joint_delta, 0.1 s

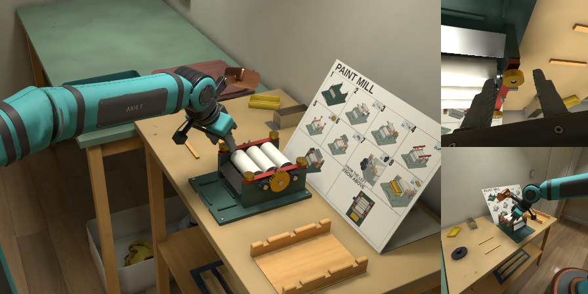R joints -36 -9 112 1 46 -2, 553 364 114, 40 30 -87, -62 79 -1, 45. Camera 280 -737 844, 20 81 -55, 97 -23 1

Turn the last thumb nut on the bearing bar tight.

R536521472619578214500
